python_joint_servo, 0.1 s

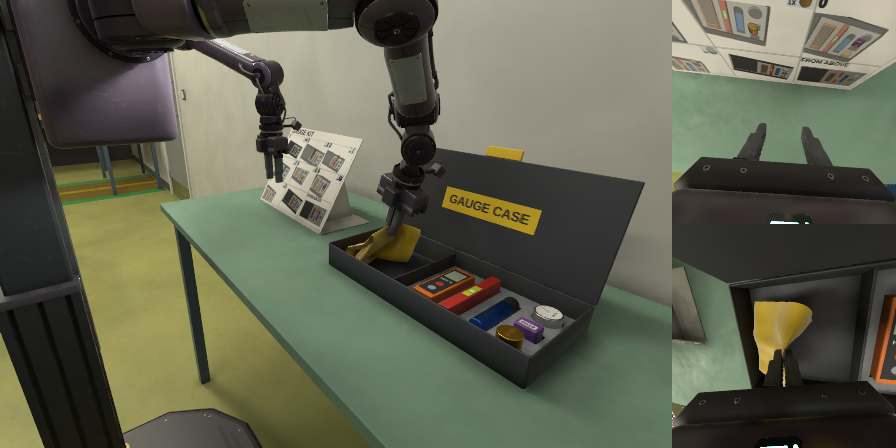R joints 95 40 -124 82 -49 19 -45, 542 -210 919, 0 28 -96, 0 -96 -28, 3. L joints 106 43 -124 105 -65 5 -31, 464 210 972, 0 0 -100, -2 -100 0, 50. Torso joints 820. Base. Camera -31 -759 1229, 56 75 -36, 80 -60 1
right.servo_j([1.660, 0.706, -2.158, 1.427, -0.853, 0.339, -0.781])
right.gripper.move(0.003)
left.servo_j([1.851, 0.748, -2.159, 1.837, -1.132, 0.092, -0.539])
left.gripper.move(0.050)
torso.move(0.820)
base.move(0.000, 0.000, 0.000)

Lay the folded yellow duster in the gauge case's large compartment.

right.servo_j([1.603, 0.767, -2.163, 1.370, -0.772, 0.414, -0.868])
right.gripper.move(0.005)
left.servo_j([1.853, 0.748, -2.159, 1.837, -1.134, 0.094, -0.539])
torso.move(0.819)
